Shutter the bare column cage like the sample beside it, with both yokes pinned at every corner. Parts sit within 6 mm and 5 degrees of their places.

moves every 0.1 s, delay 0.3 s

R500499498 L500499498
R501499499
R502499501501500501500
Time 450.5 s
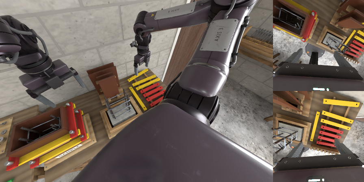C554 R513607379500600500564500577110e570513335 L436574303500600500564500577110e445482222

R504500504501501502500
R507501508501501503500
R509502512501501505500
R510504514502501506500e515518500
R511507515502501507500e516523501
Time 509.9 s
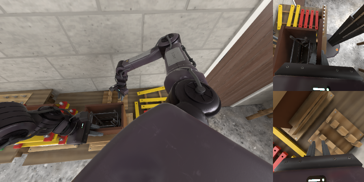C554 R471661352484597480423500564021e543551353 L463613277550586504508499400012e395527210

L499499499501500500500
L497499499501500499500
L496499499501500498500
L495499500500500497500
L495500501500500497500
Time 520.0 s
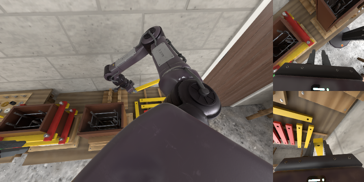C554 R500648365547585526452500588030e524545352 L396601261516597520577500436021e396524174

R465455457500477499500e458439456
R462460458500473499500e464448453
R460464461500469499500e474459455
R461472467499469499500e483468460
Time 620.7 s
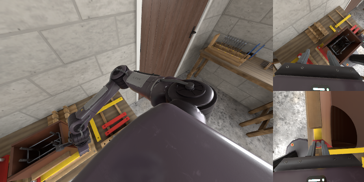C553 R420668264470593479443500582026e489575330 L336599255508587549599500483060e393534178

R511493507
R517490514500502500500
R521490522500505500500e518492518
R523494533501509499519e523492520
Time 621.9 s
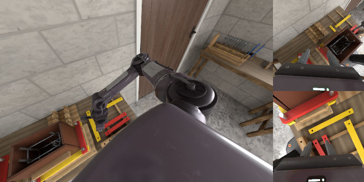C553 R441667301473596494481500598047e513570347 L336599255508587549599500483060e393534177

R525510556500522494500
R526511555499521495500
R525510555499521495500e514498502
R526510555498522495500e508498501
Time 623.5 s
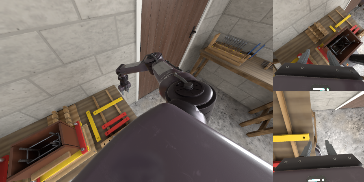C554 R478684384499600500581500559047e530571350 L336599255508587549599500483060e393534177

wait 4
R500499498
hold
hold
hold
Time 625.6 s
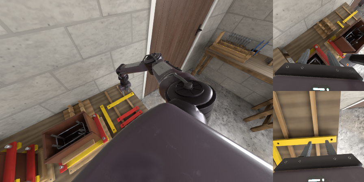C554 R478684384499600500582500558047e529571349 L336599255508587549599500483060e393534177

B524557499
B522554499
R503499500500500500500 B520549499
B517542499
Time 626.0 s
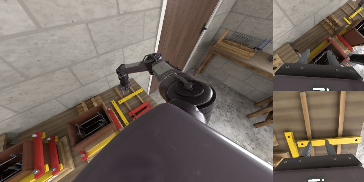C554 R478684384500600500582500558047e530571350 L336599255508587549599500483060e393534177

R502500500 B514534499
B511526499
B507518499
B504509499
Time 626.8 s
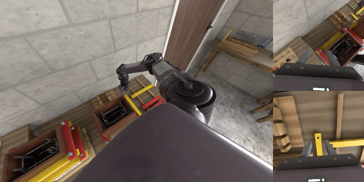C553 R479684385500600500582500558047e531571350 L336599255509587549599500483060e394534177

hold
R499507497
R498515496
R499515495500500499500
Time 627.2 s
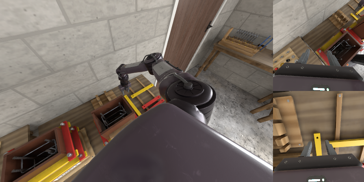C554 R478684384500600500582500558047e529571349 L335599255508587549599500483060e392534177

R499511497
R500508498
R500504498
R501501498
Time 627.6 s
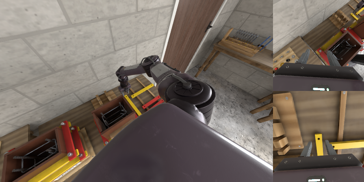C554 R477689383500600500582500558047e526574348 L336599255508587549599500483060e393534177

hold
hold
hold
hold
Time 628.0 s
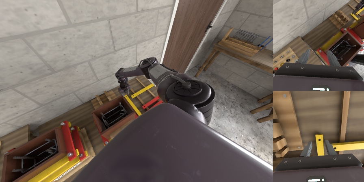C554 R477691383501600500582499558047e524576347 L336599255508587549599500483060e393534177

hold
hold
R502499500
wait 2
R502499499
hold
R501500499
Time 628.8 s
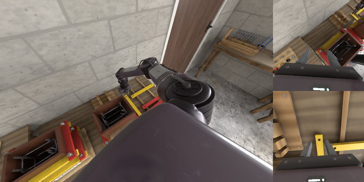C554 R477691383501600500582499558047e524576347 L336599255508587549599500483060e393534177

R502508500499499500500
R503517501
R503521501
R502518500
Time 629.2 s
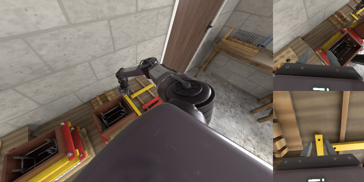C554 R477692383501600500582500558047e524576347 L336599255508587549599500483060e393534177

R501514499
R501510498
hold
hold
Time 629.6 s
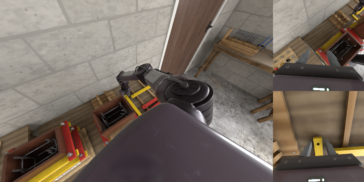C554 R478701384501600499581500558047e518582343 L336599255508587549599500483060e393534177

R501499499500500500460
R501499499500500500460
R502499498500500500460
R502498499500500501460
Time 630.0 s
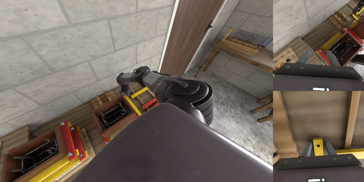C554 R478703384501600499581500558047e516585340 L336599255508587549599500483060e393534177

hold
hold
R501499498
hold
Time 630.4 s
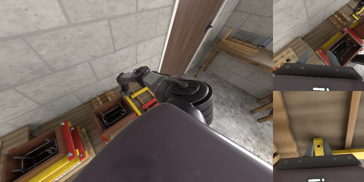C554 R478703384500600499581500558030e516585340 L336599255508587549599500483060e393534177

hold
hold
hold
hold
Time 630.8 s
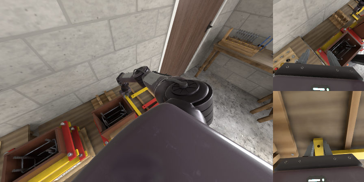C554 R478703384500600499581500559030e515585340 L336599255508587549599500483060e393534177

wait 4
R502498498
hold
hold
hold
R502487498
R504474498501501499500
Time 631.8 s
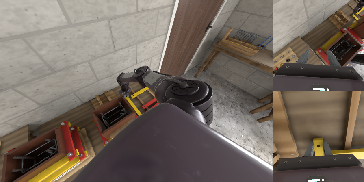C554 R478703384500600499581500559030e516585341 L336599255508587549599500483060e393534177

R515466500500500499500
R526464499e535473517
R536463499499499500500e541471515
R541463497499498499500
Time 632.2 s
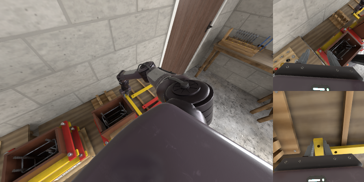C554 R479696383501600500581499558030e522580344 L336599255508587549599500483060e393534177

R549461492498497499500
R553460487497496499500
R556462479497494498500
R556465470496493497500
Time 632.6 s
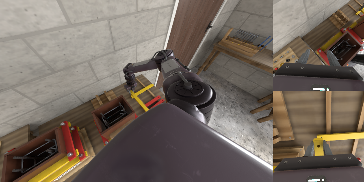C554 R494680383501600500580499560030e542568351 L336599255508587549599500483060e393534177

R552468460496491496500
R544471451495490496500
R530474442495488495500
R517477435496487495500
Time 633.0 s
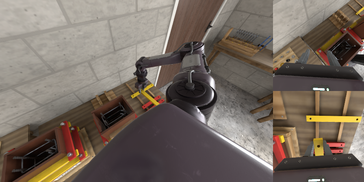C554 R519663372505600496574499567030e568556346 L335599255508587549599500483060e392534177

R503479432496486495500
R492482431496486496500
R483485434497486496500
R477487438498486497500
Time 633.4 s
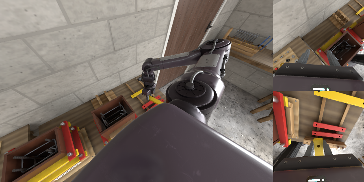C554 R530652347512599492560499580030e584549337 L335599255508587549599500483060e392534178

R473489443498486498500e447512530
R471491448498487498500e432506532
R472491456500488499500e423501526
R472493458499489499500e416495517
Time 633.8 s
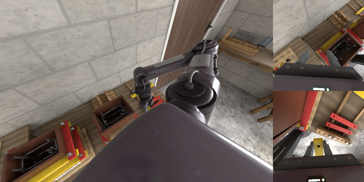C553 R522646319518598492542500591030e577552342 L335599255508587549599500483060e392534178

R470493460499488500500e411485508
R469494462500488500500e409479497 Le499501504
R467495464500488500500e414474486
R465495466499487501500e423472474
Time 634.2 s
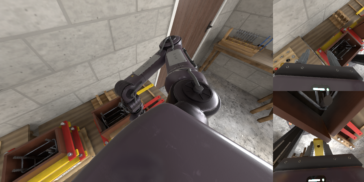C554 R509643299521598495524500597030e545553353 L335599255508587549599500483060e393534178

R464495467499486502500e436482469
R462496468500486502500e446491469
R458497469499485503500e452486463
R453497470499482504500e458484462
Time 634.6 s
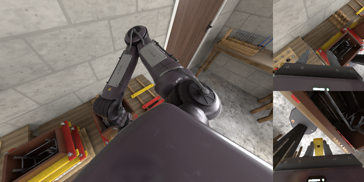C553 R494641284521598500505499600030e507542347 L336599255508587549599500483060e393535178

R450499472499480505500e465492463
R449502475498478506500e473497468
R457506486497478507500e485498481
R469509498496479508500e496501494
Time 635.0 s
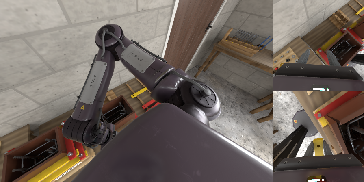C553 R473639271516599504480499598030e485536332 L336599255508587549599500483060e393535178

R487510509497483507500e506507510
R501510514497489505500
R506507512498494503500
R505503507
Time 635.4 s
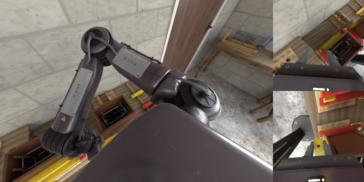C553 R456643267504600503449500586030e478535323 L336599255508587549599500483060e393535178

R503501503500499500500
hold
hold
hold
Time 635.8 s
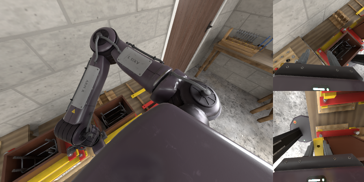C554 R457645270500600500442500582030e481537328 L336599255508587549599500483060e393534177

hold
hold
hold
R501500501
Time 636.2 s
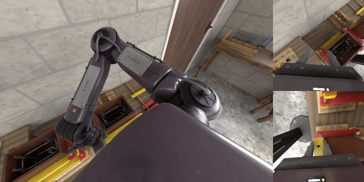C553 R458645271500600500442500581030e482538329 L336599255508587549599500483060e393535178

hold
hold
hold
R500501502
R498503504
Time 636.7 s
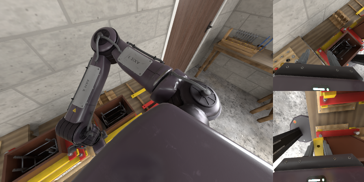C553 R457646271500600500442500581030e482538329 L336599255508587549599500483060e393535178

R497504505
R498504504
R499504503
R500503502
R501502501
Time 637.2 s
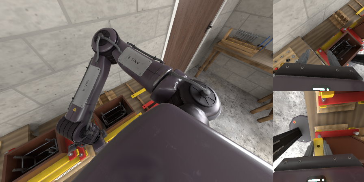C553 R456647272500600500442500581030e482538329 L336599255508587549599500483060e393535178

hold
hold
hold
hold
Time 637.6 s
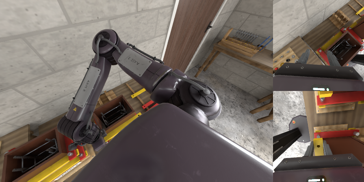C553 R455649273500600500442500581030e482539329 L336599255508587549599500483060e393535178

R502499500500500500510
hold
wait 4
R498495498
R492488495
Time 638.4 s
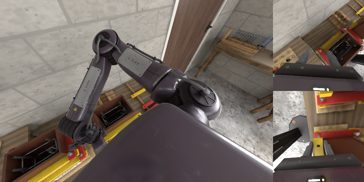C553 R456649273500600500442500581040e482539329 L336599255508587549599500483060e393535178

R486484497
R480485504501501500500
R475490514501502499506
R470495524501503498500e499495498
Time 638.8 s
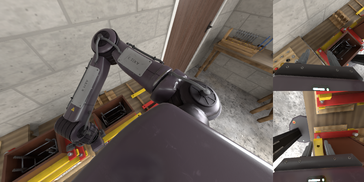C553 R454646272500600500442500581040e482538328 L336599255508587549599500483060e393535178

R467499534502505498500e498496497
R466502539502505498500e495500494
R466504543502505497500e493505493
R466506546502505497500e490507489
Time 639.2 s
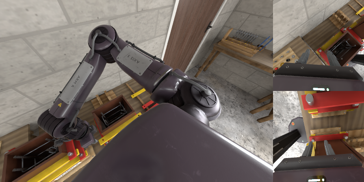C553 R442642278502600501444500583040e481535327 L336599255508587549599500483060e393535178

R469509549502505497500
R472511550502504497500
R478514553503504497500
R485517555503504497500e486530484
